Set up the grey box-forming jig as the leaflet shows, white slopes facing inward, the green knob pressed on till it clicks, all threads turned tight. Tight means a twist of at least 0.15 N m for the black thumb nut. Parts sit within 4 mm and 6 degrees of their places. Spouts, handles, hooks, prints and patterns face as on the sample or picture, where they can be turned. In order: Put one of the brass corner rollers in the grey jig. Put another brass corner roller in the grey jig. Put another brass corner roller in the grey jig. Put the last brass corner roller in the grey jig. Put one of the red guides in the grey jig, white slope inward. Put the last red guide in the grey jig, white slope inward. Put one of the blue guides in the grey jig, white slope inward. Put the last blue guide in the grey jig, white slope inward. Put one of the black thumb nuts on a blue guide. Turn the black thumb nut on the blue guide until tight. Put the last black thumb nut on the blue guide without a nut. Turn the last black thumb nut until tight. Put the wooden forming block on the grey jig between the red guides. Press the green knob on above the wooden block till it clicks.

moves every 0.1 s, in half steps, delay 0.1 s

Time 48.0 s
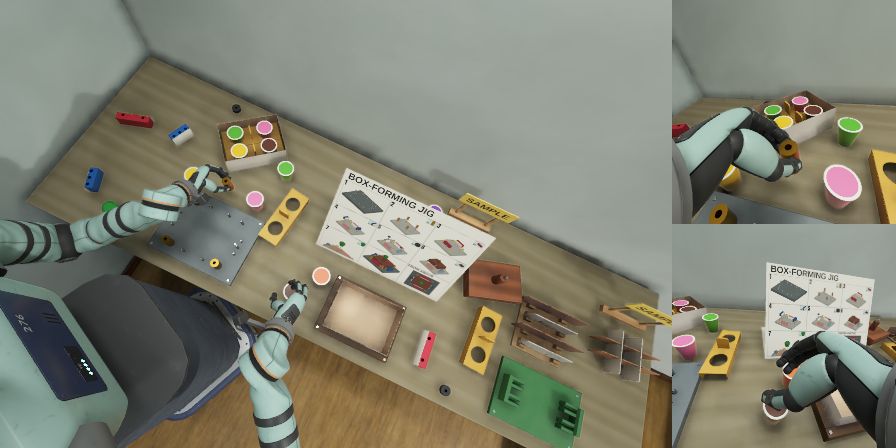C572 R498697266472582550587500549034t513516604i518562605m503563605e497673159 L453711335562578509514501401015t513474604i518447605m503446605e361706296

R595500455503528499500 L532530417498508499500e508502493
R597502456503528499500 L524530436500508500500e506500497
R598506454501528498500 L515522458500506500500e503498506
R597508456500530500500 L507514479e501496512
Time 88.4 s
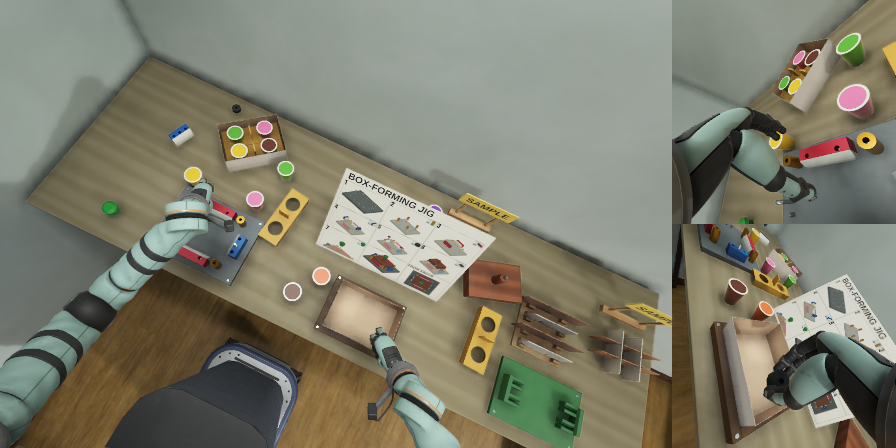C572 R544702238501600500472500596019t513522604i518552605m503554605e576640149 L440705325495600499511500401072t512503604i518418605m503419605e393688255

R437484530500468500500 L465490538505476473500
R450488523500474500500 L463490537507476474500
R465492516501484503500 L464490535508476475500
R481496506501492503500 L466492534508476475500e476496503
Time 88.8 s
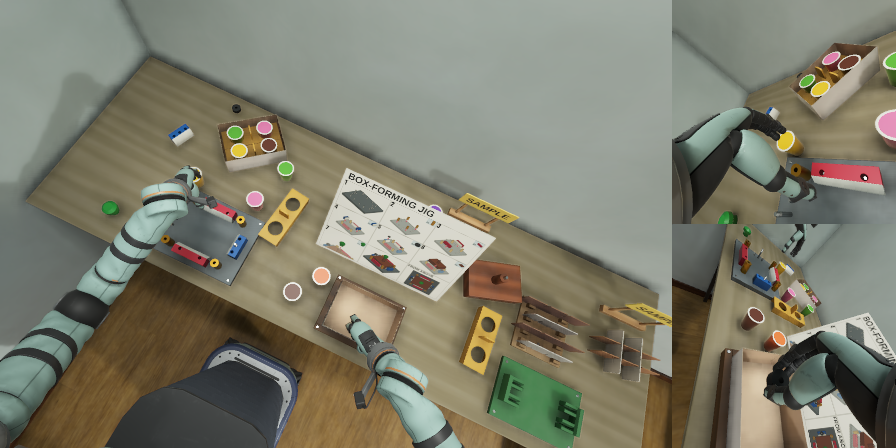C572 R533700244500600500454500589019t513522604i518552606m503554605e575644158 L433704334515599504529500404072t512503604i518418605m503419605e389688255

R493496501500496500500 L466494534511476474500
L467498533512478477500
L471500530511480479500
L476500524508484484500
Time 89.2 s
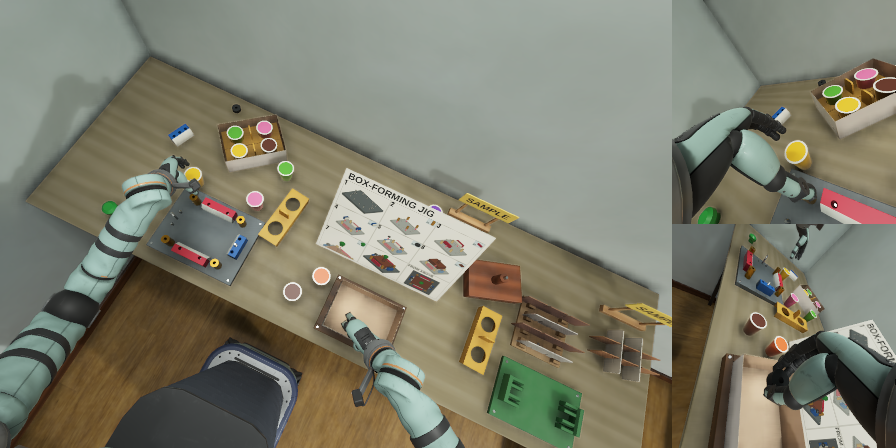C572 R532700244500600500452500588019t513522604i518552606m503554605e575644159 L427703342531594516545500411072t512503604i518418605m503419605e385687255

L485500515506490489500
L492500507503494495500
hold
hold
